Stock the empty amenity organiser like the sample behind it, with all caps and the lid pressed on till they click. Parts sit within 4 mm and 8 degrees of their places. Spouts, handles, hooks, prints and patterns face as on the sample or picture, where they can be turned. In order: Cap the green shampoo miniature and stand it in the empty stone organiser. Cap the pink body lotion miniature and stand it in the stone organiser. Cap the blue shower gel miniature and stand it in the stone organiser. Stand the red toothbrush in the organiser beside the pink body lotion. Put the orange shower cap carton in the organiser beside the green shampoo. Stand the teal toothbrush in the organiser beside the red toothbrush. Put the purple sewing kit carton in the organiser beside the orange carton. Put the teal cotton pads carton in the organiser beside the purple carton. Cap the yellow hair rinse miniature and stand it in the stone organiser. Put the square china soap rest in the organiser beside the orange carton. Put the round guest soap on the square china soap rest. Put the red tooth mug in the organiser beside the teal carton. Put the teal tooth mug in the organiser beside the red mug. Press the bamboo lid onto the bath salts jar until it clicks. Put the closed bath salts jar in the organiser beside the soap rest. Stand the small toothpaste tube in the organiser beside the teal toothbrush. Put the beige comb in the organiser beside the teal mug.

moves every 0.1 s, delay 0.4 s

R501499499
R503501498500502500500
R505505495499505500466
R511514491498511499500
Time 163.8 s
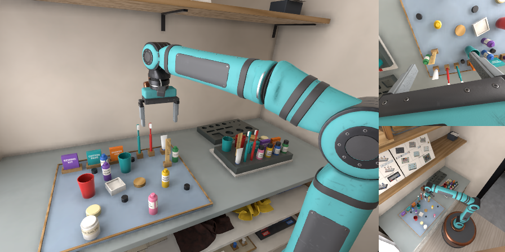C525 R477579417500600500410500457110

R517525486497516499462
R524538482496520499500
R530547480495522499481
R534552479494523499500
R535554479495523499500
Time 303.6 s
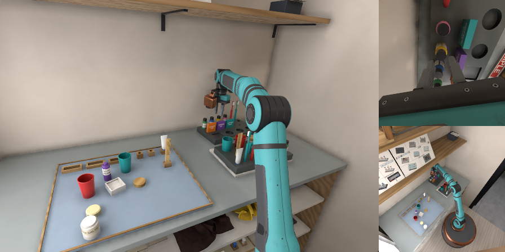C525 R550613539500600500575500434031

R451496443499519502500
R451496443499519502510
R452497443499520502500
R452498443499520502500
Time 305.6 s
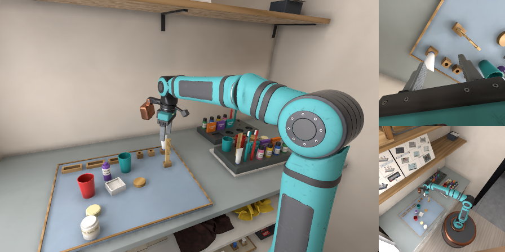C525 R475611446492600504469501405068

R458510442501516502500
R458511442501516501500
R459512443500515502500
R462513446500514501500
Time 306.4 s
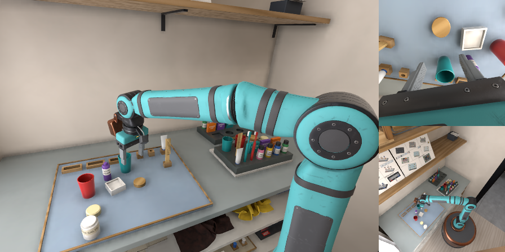C525 R447618409491599509436501424071

R495509492
hold
hold
hold
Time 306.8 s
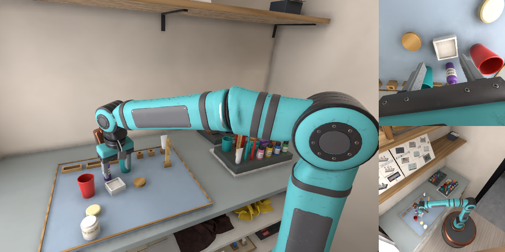C525 R439622397491599510428501431071

hold
hold
R502499500
R503499500
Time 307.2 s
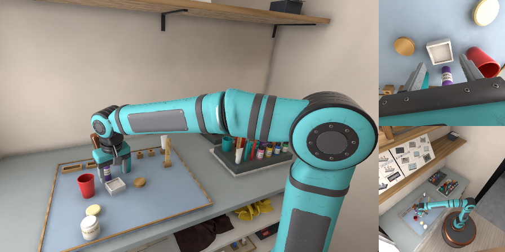C525 R438624395491599510427500431071

hold
R503499500
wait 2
R501498500
hold
R501502500
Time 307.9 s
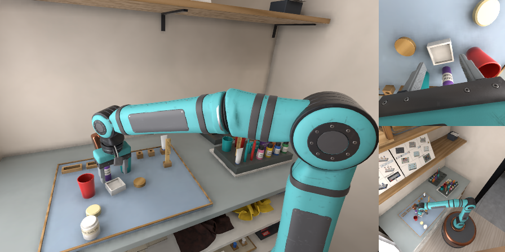C525 R438625396491599510427500431071

R501509500
R501518500
R500524500
R500525500
R501521500
R501514500
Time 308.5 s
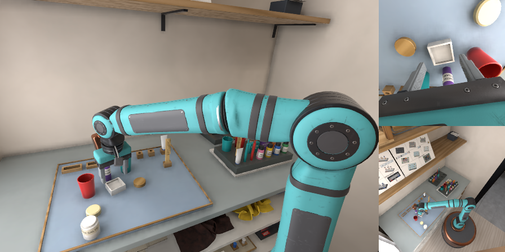C525 R438626396491599510427500431071

hold
hold
hold
R501499499500501500480
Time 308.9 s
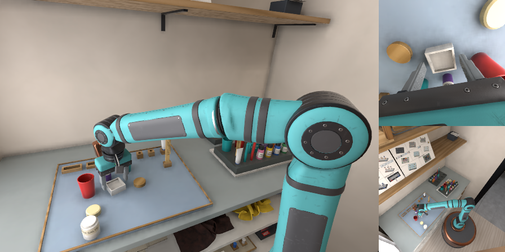C525 R438633396491599510427500431071

hold
hold
hold
R502495500
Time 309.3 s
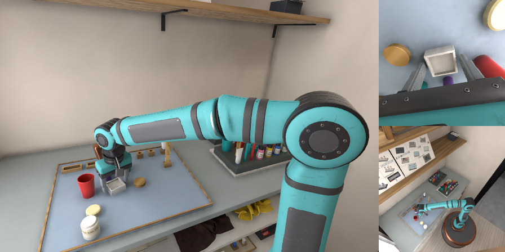C525 R438635396491599510427500431071

R502487500
R503473502
R505457506
R511446515
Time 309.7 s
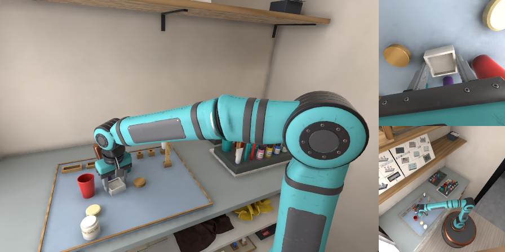C525 R438635396491599510427500432056

R519443526
R528450539
R534462548
R539474555
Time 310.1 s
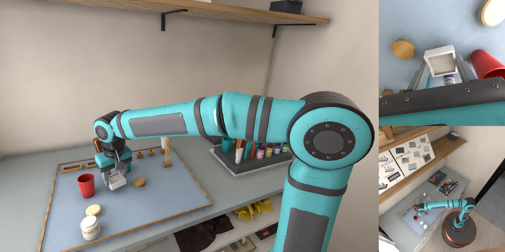C525 R439625398491599510427500432056

R542482558
R544486559
R546489558
R547491557501501500500
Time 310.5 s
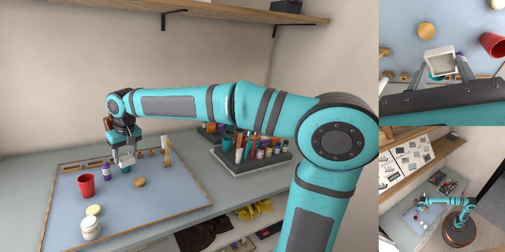C525 R448611412491599510427500432056

R548492557
R550493556501502500500
R551495555500502500500
R553498553500503500500
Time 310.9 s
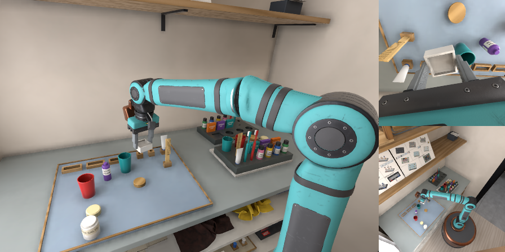C525 R462608431490599510427500432056

R554501551500504500500
R556505549501505499500
R557508547501506499500
R558511546501506499500
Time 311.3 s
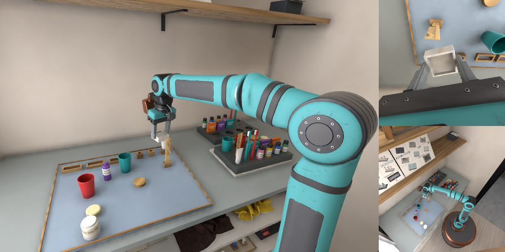C525 R478606449490599510425499434056

R558514545501507500500
R559515544501507500500
R559516543500507500500
R559516542500506499500
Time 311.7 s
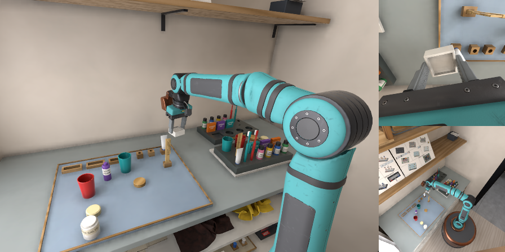C525 R495608465491599510421499438056

R559516542500505499500
R559516541501504499500
R560516541501504500500
R559517540
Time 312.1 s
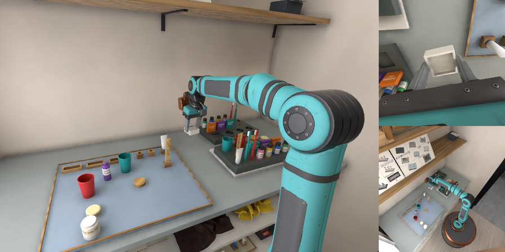C525 R514614480491599511417499444056

R556518538500503499500
R550518534500503499500
R541517528
R530516520
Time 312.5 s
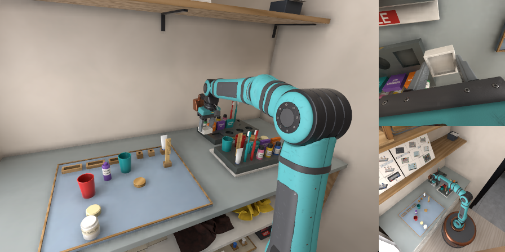C525 R532619494492599512415499448056

R518513512
R508510505
hold
hold
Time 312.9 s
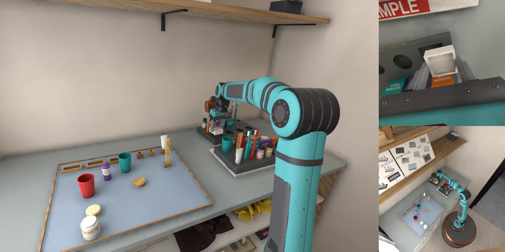C525 R547625504493599511413499450056

R500499499
hold
hold
hold
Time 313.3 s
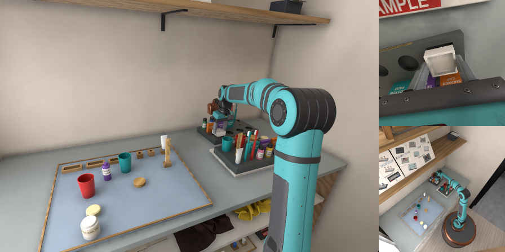C525 R549628506493599512413500450056

hold
R498498498
hold
R498498498
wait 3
R500501498
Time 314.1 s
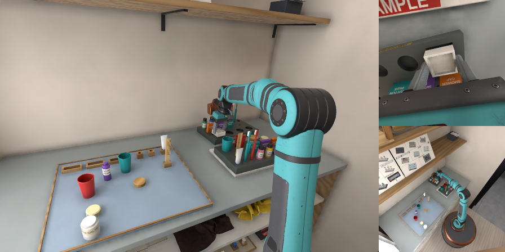C525 R549628506493599512413500450056

R500503498
R501505498
R500505498
R500505498
R500504499
R500498499
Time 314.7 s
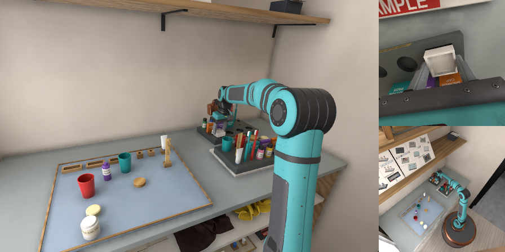C525 R549629506493599512413500450056

hold
hold
R500498499500500500500
hold
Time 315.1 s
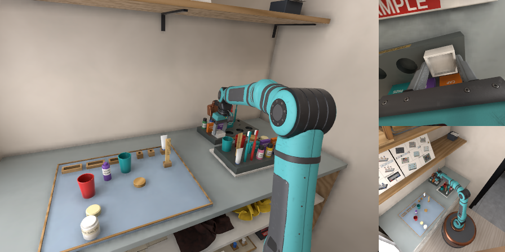C525 R549630506493599511413500450056

hold
R499497499
R499495499
hold
R499498500
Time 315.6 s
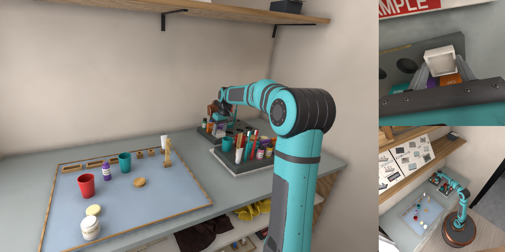C525 R549630506493599511413500450056

R499502500
R499505500
R500506499
R500505498
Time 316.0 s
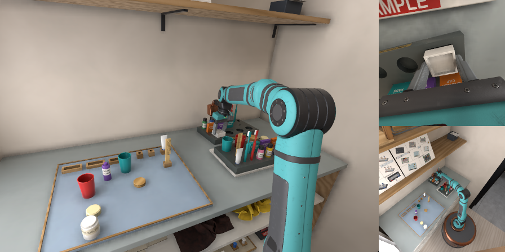C525 R549629506493599511413500450056

R500503499
hold
hold
hold
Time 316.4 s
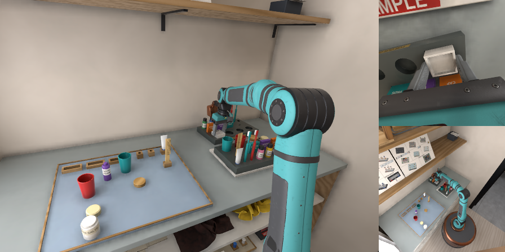C525 R549631506493599511413500450056

hold
R500499498500500500510
R500499498500500500508
hold
hold
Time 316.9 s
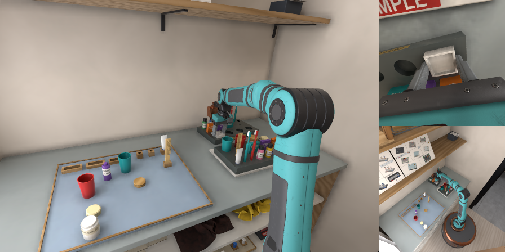C525 R549632506493599511413500450056

R499495499
R499489499
R497481496
R493474489500501500500
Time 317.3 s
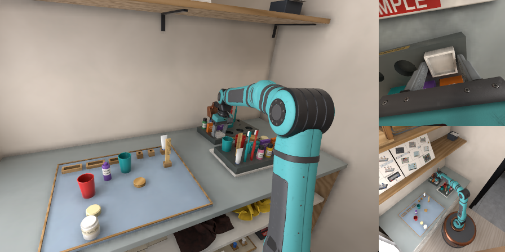C525 R549632506493599511413500450064

R485473476500502499500
R475476461499503499500
R467482449499504499500
R462487442499505500500
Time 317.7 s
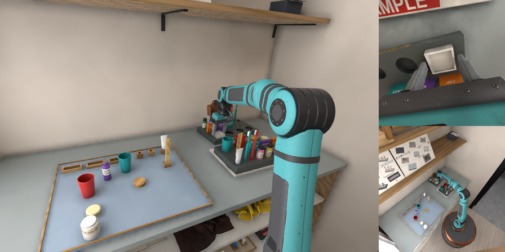C525 R548628505493599511413500450064

R461491440499505500500
R460494439499505500500
R460495440498505499500
R459496440498505499500
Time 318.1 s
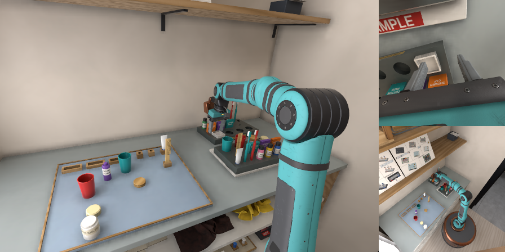C525 R539621491495599511411500454064

R459495440498505499500
R458496440498505500500
R457495441498505500500
R457496441498505500500
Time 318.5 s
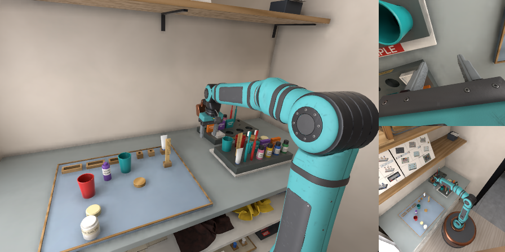C525 R527620472496599510409501459064

R456496442498506500500
R455497443498506500500
R454497444498506500500
R453498445498506500500
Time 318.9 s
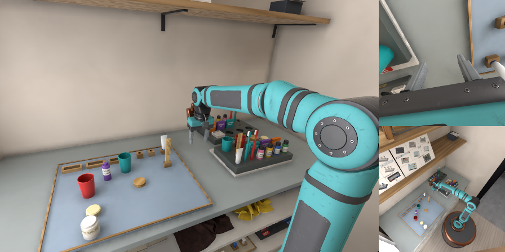C525 R513619452498600508406501465064

R451498446498507500500
R450498447498507500500
R449499448497507500494
R448499449497507501500
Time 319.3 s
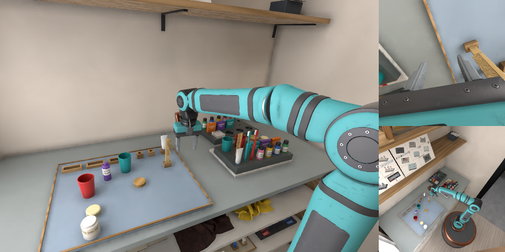C525 R499618434499600507404501471064

R448500449497507501500
R447500450498508501500
R447500450498508500500
R446500451498508500500
